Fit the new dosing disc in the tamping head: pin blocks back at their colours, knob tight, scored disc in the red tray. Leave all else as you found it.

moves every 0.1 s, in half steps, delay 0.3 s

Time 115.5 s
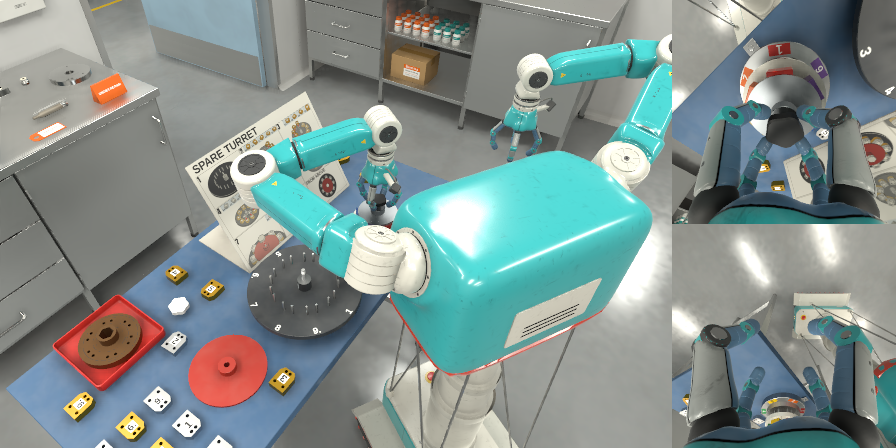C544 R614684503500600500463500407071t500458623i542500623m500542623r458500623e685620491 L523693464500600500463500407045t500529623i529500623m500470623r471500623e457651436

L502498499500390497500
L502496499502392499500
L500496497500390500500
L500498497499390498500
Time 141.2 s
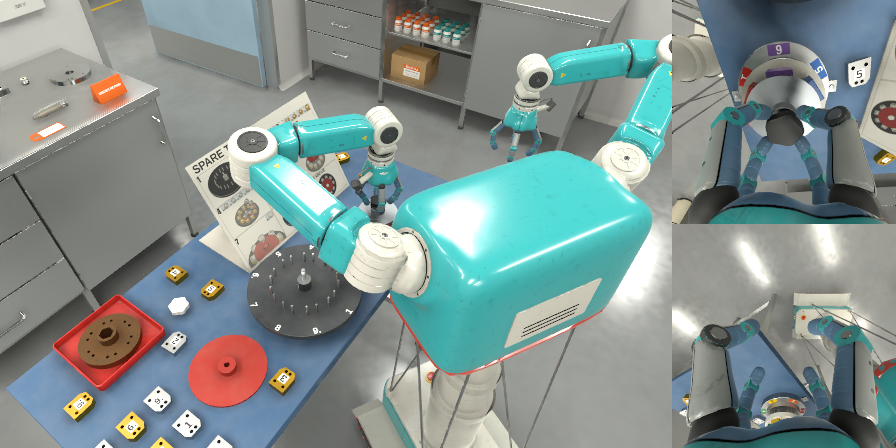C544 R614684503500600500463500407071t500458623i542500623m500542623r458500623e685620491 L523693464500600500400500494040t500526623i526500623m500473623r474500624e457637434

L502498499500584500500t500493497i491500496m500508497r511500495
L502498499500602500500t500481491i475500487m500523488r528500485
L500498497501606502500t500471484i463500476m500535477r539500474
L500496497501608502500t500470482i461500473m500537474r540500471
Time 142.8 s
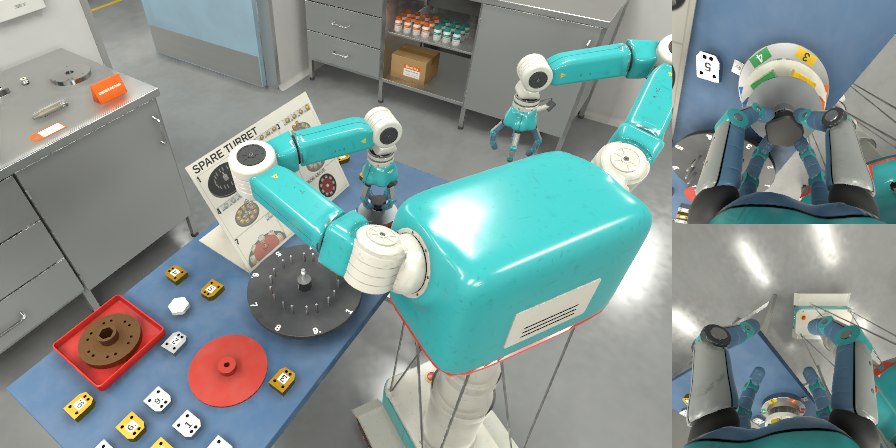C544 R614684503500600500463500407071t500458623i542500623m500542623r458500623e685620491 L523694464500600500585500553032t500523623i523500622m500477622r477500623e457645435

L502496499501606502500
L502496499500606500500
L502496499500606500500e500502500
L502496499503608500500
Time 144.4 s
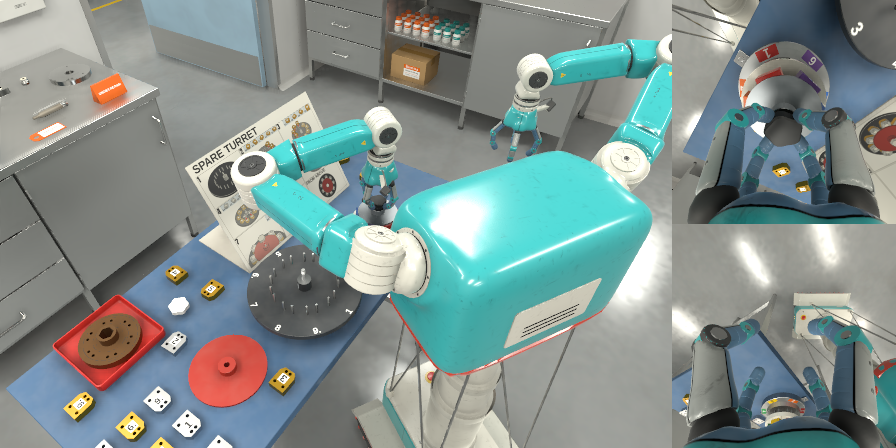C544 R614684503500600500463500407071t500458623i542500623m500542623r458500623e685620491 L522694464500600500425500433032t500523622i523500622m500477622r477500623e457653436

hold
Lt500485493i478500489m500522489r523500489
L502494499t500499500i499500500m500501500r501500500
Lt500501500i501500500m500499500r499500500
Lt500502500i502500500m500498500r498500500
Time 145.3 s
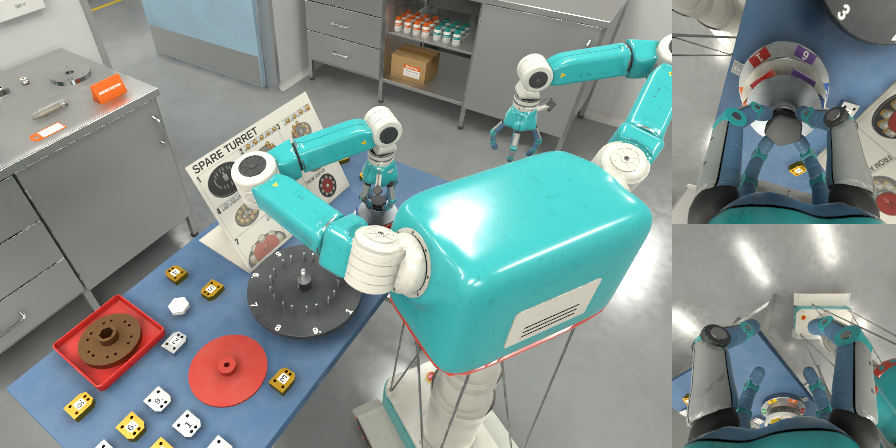C544 R614684503500600500463500407071t500458623i542500623m500542623r458500623e685620491 L523693464500600500419500441039t500527623i526500623m500474623r474500623e458652436

L485438489500486500500t500514500
L473442483500476500500r492500500e481458474
L465458479500470500500r497500500e471452460
L462474478500466500500e469458454
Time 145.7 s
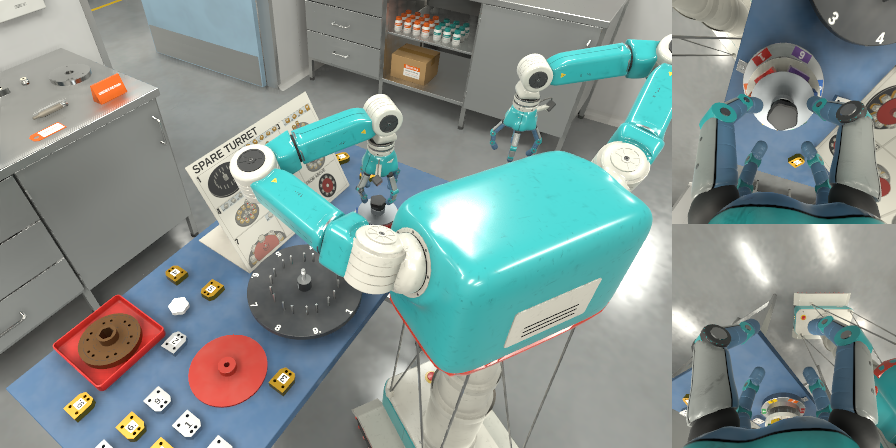C544 R615684503500600500463500407071t500458623i542500623m500542623r458500623e685620491 L521683463500600500422500438075t500545623i543500624m500457623r456500623e457646435

L461484477500464500500e467474452
L461488477500464500500m500499500e473484456
L459490478500464500500
L459490478500464500500
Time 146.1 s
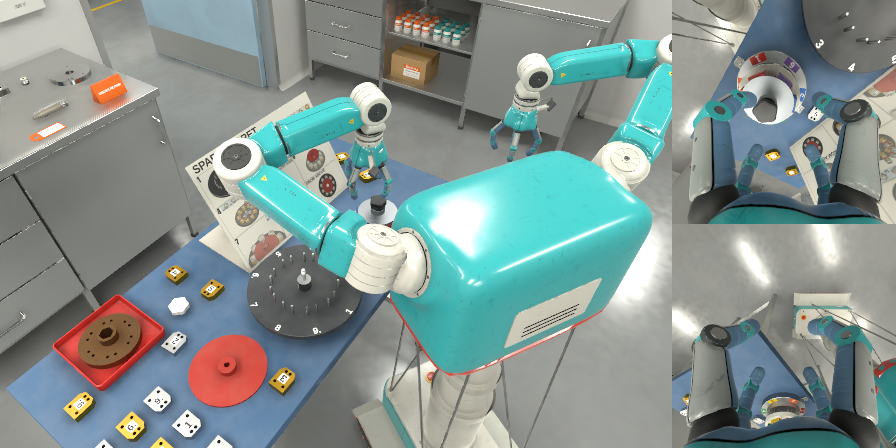C544 R614684503500600500463500407071t500458623i542500623m500542623r458500623e685620491 L514677459500600500437500423080t500547623i546500624m500454623r453500623e452639428

L461490477500462500500
L461490477500464500500
L463490480500468500500
L469492481500472500500
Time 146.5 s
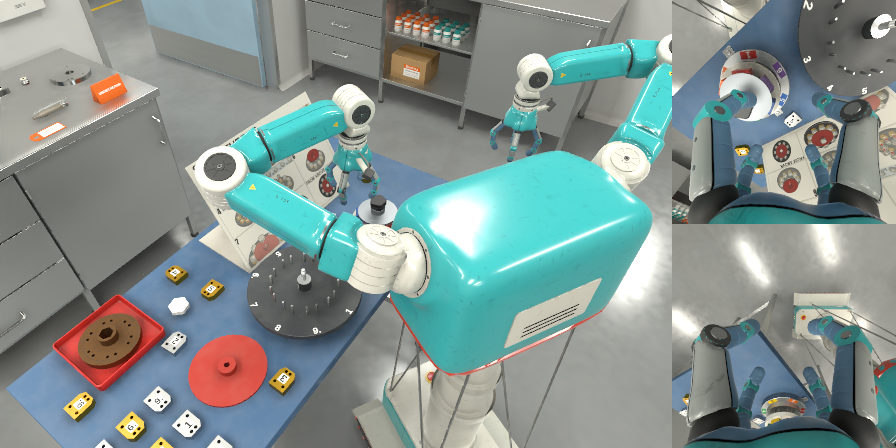C544 R614684503500600500463500407071t500458623i542500623m500542623r458500623e685620491 L504675454500600500464500407080t500547623i546500624m500453623r453500623e445636416

L478494487500480500500
L486494491500488500500
L492494496500492500500
L496496498
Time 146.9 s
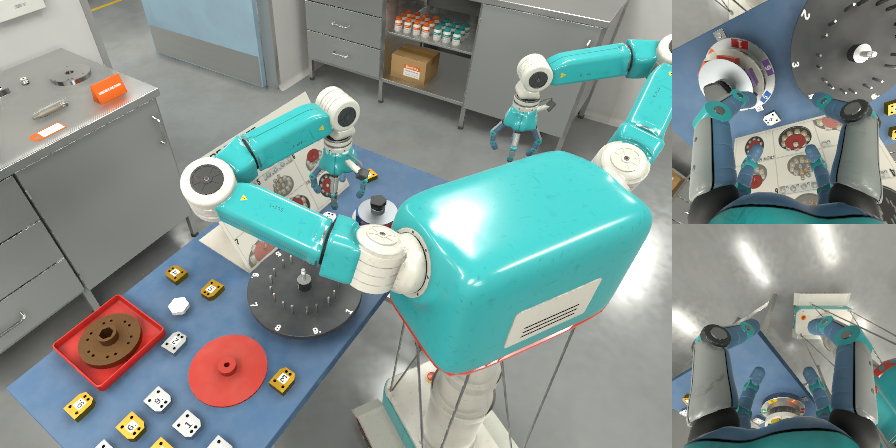C544 R614684503500600500463500407071t500458623i542500623m500542623r458500623e685620491 L498674450500600500483500402080t500547623i546500624m500453623r453500623e442635408

hold
hold
hold
hold
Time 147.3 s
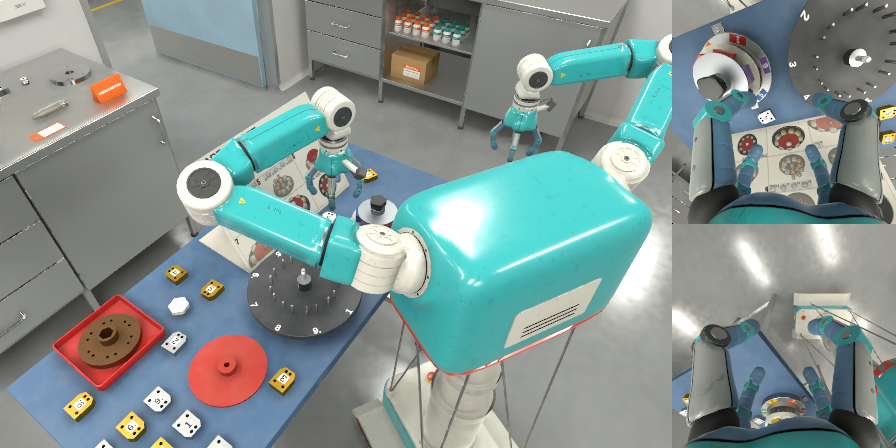C544 R614684503500600500463500407071t500458623i542500623m500542623r458500623e685620491 L496673450500600500487500401080t500547623i546500624m500453623r453500623e441634405

hold
hold
hold
hold
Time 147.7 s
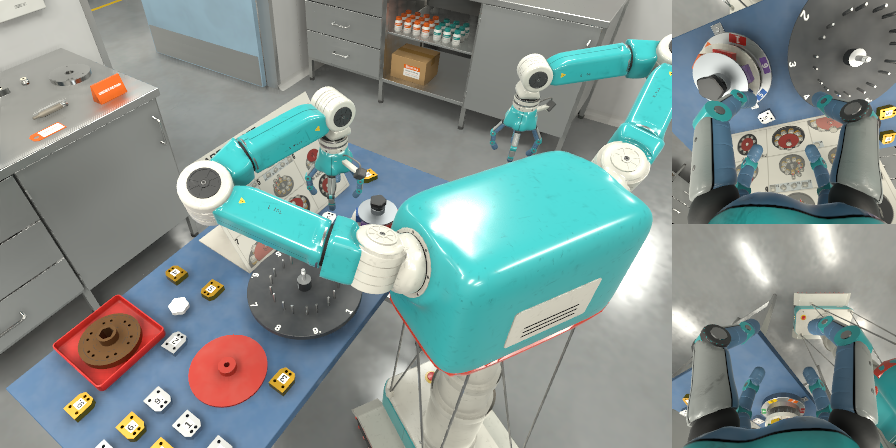C544 R614684503500600500463500407071t500458623i542500623m500542623r458500623e685620491 L496673450500600500487500401080t500547623i546500624m500453623r453500623e441634406

hold
hold
hold
hold
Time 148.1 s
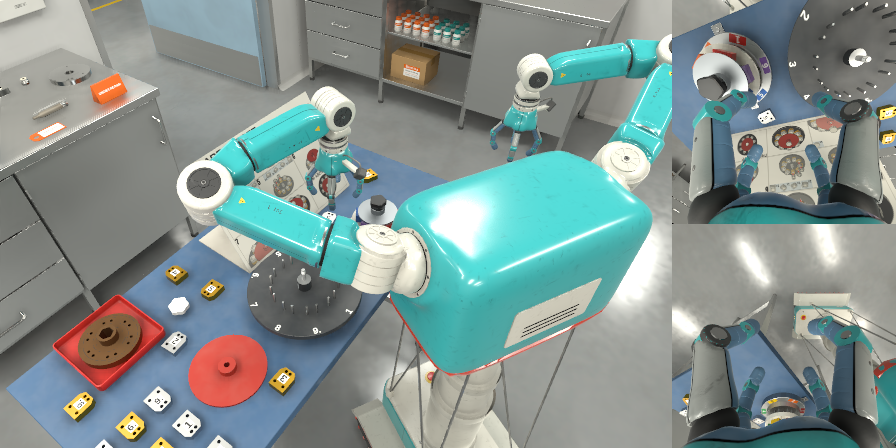C544 R614684503500600500463500407071t500458623i542500623m500542623r458500623e685620491 L496673450500600500487500401080t500547623i546500624m500453623r453500623e441634406

done
